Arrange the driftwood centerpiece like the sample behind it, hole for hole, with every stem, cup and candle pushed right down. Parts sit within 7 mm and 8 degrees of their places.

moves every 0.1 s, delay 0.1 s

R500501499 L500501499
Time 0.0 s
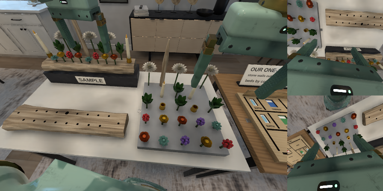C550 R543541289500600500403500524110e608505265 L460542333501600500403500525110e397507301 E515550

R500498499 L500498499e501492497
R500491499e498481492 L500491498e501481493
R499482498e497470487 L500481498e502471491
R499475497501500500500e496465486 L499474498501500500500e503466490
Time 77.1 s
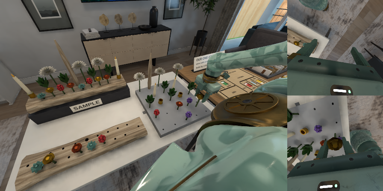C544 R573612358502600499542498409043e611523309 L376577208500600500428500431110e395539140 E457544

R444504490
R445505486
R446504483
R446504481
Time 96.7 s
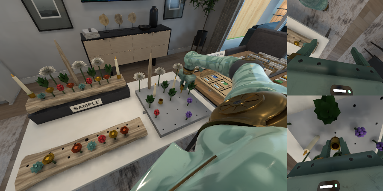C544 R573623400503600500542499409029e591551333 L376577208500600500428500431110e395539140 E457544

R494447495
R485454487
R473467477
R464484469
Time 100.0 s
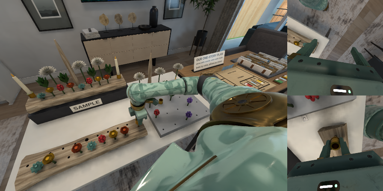C544 R496637335501600500542500409029e567573339 L376576208500600500428500431110e395539140 E457544

R500517500
R500515500
R500511499
R501507500
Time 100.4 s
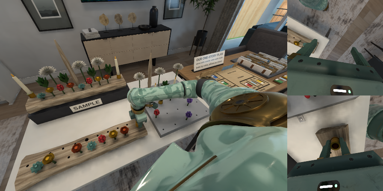C544 R496642335501600500542500409029e566576337 L376576208500600500428500431110e395539140 E457544

hold
hold
hold
R500502500501500499513
hold
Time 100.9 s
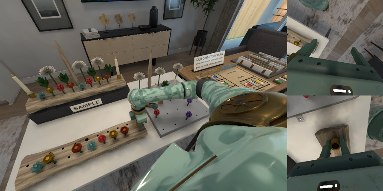C544 R496642335501600500542500409029e566576337 L376576208500600500428500431110e395539140 E457544

R500502500500500500500
hold
hold
R500495500
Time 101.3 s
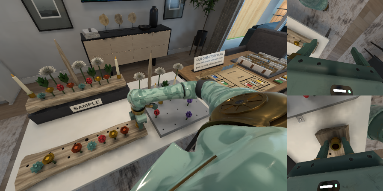C544 R496642335501600501542500409042e566576337 L376576208500600500428500431110e395539140 E457544

R500487500
R502474501
R507463502
R521467507
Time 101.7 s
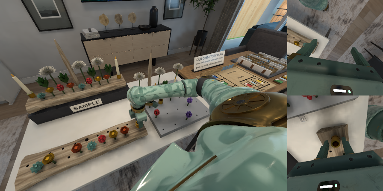C544 R496634335501600501542500409042e568571339 L376576208500600500428500431110e395539140 E457544

R538479513500500500508
R548493520
R550501526
R547505532
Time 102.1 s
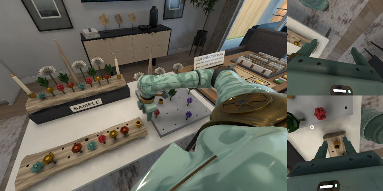C544 R514627343501600500542500409050e584559336 L376576208500600501428500431110e395539140 E457544

R542505537
R536505543
R530504548
R523504551
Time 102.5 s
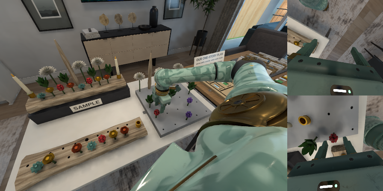C544 R528628358501600500542499409050e592552333 L376576208500600501428500431110e395539140 E457544

R517505553
R511511551
R507517544
R503520529
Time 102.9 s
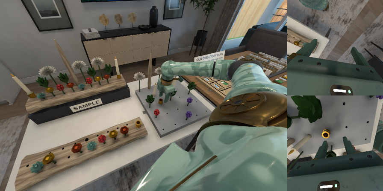C544 R535631379502600499542498409050e586557335 L376576208500600501428500431110e395539140 E457544

R501519514
R500514504
R499507500
hold
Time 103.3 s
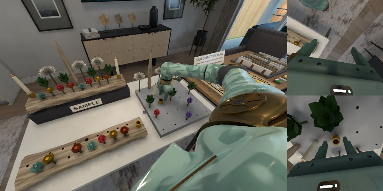C544 R536637384502600499542499409050e583561336 L376576208500600501428500431110e395539140 E457544

hold
R497510498
R495520497
R495524497
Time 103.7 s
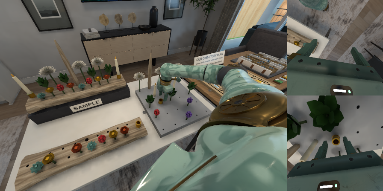C544 R535641384502600500542499409050e582563336 L376576208500600500428500431110e395539140 E457544

R497520499
R498514499
R500508499
R500504500
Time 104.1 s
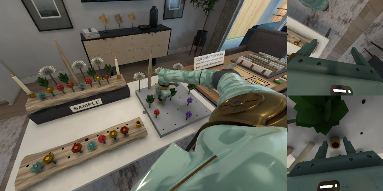C544 R534647383502600500542499409050e580566336 L376576208500600500428500431110e395539140 E457544

hold
hold
R500501500500500500476
hold
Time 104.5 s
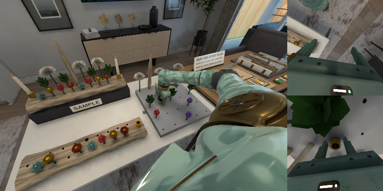C544 R534647383502600500542499409050e580566336 L376576208500600500428500431110e395539140 E457544

hold
hold
R500500500
R500494500
R500486500
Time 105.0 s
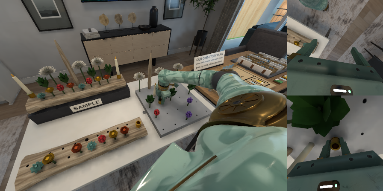C544 R534646383502600500542499409030e580566336 L376576208500600500428500431110e395539140 E457544

R500476500
R501469500
R501460500
R500454500
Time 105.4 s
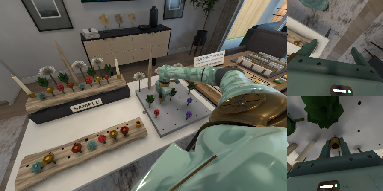C544 R534633383502600500542499409030e584560336 L376576208500600500428500431110e395539140 E457544

R498449498
R495448496
R485450492
R475457486500501500500
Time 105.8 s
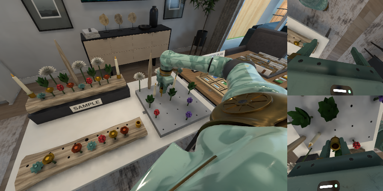C544 R532615383502600500542500409030e586553337 L376576208500600500428500431110e395539140 E457544

R463470479500505499500
R456482475500509500500
R452493473499509500500
R451498472499508500500
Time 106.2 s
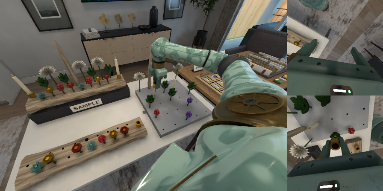C544 R516603374502600501534500406030e577555341 L376576208500600500428500431110e395539140 E457544

R450501472500508500500
R451501472500508501500
R451501472500507501500
R451500472500507500500
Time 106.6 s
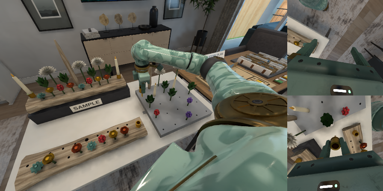C544 R493603361502600501522501402030e562558345 L376576208500600500428500431110e395539140 E457544

R451501472500507500500
R452501472499507501500
R454501473500507501500
R458500476500507501500
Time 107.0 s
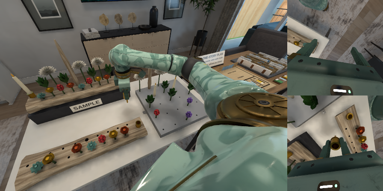C544 R476604352502600501513500401030e544559347 L376576208500600500428500431110e395539140 E457544

R468500482500505500500
R480500488500503500500
R491501494
hold
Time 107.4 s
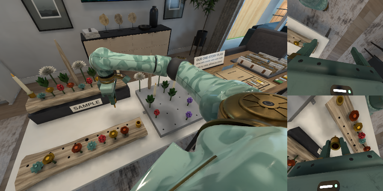C544 R464604345502600501507501400030e534558346 L376576208500600500428500431110e395539140 E457544

hold
hold
B500501501
B503506509
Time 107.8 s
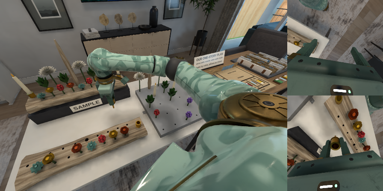C544 R463604345502600501507501400030e533558346 L376576208500600500428500431110e395539140 E457544

B509515523
B515526540
B519536554
B521543564
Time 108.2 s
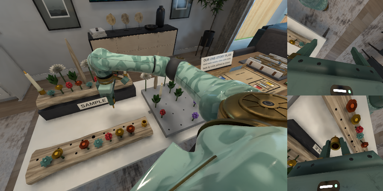C544 R463604345501600501507501400030e528558346 L376576208499600500428500431110e394539136 E457544

B522546568
B522545567
B521540561
B518533551
